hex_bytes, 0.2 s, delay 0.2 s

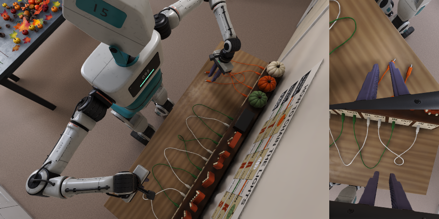R -172 892 -31, 5 100 -3, -57 1 -82, 26. L 190 1038 550, -24 96 -13, -45 1 89, 25. Base. Camera 1123, -8 94 32, 100 9 0

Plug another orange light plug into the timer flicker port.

800800800800800800CCA7B994A85376B7FEA20CD0800800800
